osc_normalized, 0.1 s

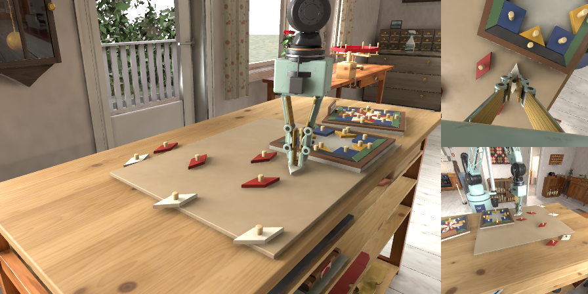R 543 398 875, 0 0 -100, -97 -25 0, 11. Camera 152 1123 1198, 63 -70 -35, -75 -67 -2

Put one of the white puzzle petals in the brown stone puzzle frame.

[-0.001, -0.001, 0.039, 0.000, 0.000, 0.000, 1.00]
